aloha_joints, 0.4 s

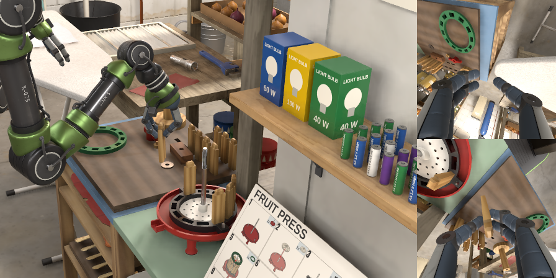R joints -17 0 129 -23 -98 -132, 466 -121 1011, 6 19 -98, -80 59 7, 7, tips 0 -12 144, 12 12 146, -12 12 146. L joints 52 -6 138 0 -100 -126, 348 449 1034, 46 -26 -85, -4 95 -31, 24, tips 0 21 146, 12 -20 147, -12 -20 147. Torso joints 681. Base. Camera -115 -1528 1773, 41 79 -46, 90 -44 3
[0.916, -0.113, 2.417, 0.005, -1.750, -2.207, 0.19, 0.000, 0.021, 0.146, 0.012, -0.020, 0.147, -0.012, -0.020, 0.147, -0.303, 0.008, 2.248, -0.408, -1.713, -2.302, 0.05, 0.000, -0.012, 0.144, 0.012, 0.012, 0.146, -0.012, 0.012, 0.146, 0.681, 0.000, 0.000, 0.000]

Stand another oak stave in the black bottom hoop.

[0.913, -0.112, 2.415, 0.002, -1.749, -2.205, 0.19, 0.000, 0.020, 0.146, 0.012, -0.020, 0.147, -0.012, -0.020, 0.147, -0.074, -0.082, 2.301, -0.407, -1.701, -2.268, 0.00, 0.000, 0.001, 0.138, 0.012, -0.001, 0.141, -0.012, 0.000, 0.141, 0.681, 0.000, 0.000, 0.000]
